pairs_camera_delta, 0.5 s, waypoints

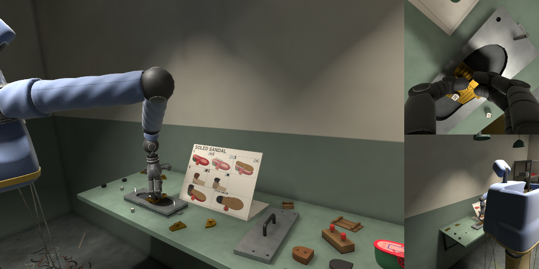R -219 309 1434, 11 98 19, -3 20 -98, 7, tips 0 -17 158, 15 11 160, -15 15 161. Base. Camera 620, -8 -98 -20

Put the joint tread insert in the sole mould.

position x=+0 y=+6 z=+1 rotation rx=+0.7 ry=+0.1 rz=-0.5 grip=-7 thumb thumb_x=+0 thumb_y=+13 thumb_z=-6 index index_x=+0 index_y=-15 index_z=-10 middle middle_x=+0 middle_y=-19 middle_z=-14 | base forward=+0 left=+0 turn_left=+0.0
